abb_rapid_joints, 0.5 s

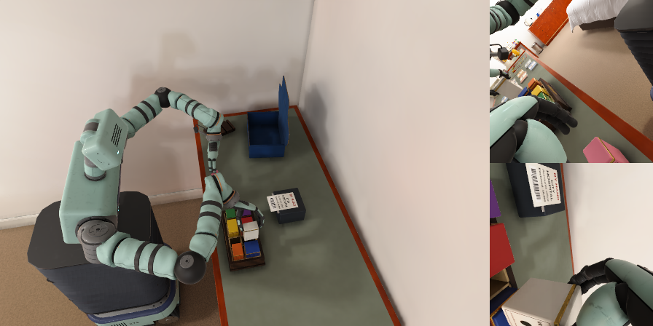R joints 100 55 -68 107 96 -137 100, 602 -202 931, 3 -62 -78, 100 5 0, 47, tips 13 10 104, 20 69 105, 5 69 105. L joints 86 72 -60 104 143 -79 -27, 505 154 883, -1 0 -100, 11 99 -1, 55, tips 12 -5 105, 20 -72 106, 5 -74 105. Torso joints 127. Base. Camera 478 -786 1956, 12 65 -75, 98 -18 0
T_ROB_R: MoveAbsJ [99.7,55.1,-68.3,106.8,96.5,-137.1,100.1], vmax, fine, tool0;
T_ROB_R: g_MoveTo 47.0;
T_ROB_R: Set_thumb [12.7,9.6,104.4];
T_ROB_R: Set_index [19.6,69.2,105.2];
T_ROB_R: Set_middle [5.4,69.1,105.3];
T_ROB_L: MoveAbsJ [86.2,72.0,-60.1,104.1,142.6,-79.3,-27.0], vmax, fine, tool0;
T_ROB_L: g_MoveTo 55.0;
T_ROB_L: Set_thumb [12.3,-5.4,104.7];
T_ROB_L: Set_index [19.6,-72.5,105.6];
T_ROB_L: Set_middle [5.0,-73.6,105.1];
Set_torso [126.7];
Set_base [0.0,0.0,0.0];

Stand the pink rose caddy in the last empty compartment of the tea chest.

T_ROB_R: MoveAbsJ [101.3,53.8,-71.6,106.7,100.2,-140.0,107.0], vmax, fine, tool0;
T_ROB_R: g_MoveTo 32.2;
T_ROB_R: Set_thumb [14.0,32.5,100.5];
T_ROB_R: Set_index [18.7,58.4,104.2];
T_ROB_R: Set_middle [4.9,57.7,103.3];
T_ROB_L: MoveAbsJ [85.9,72.0,-59.9,104.2,142.2,-78.9,-27.3], vmax, fine, tool0;
T_ROB_L: g_MoveTo 55.2;
T_ROB_L: Set_thumb [12.2,-5.3,104.6];
T_ROB_L: Set_index [19.6,-72.7,105.6];
T_ROB_L: Set_middle [5.0,-73.7,105.1];
Set_base [-0.1,0.0,0.0];
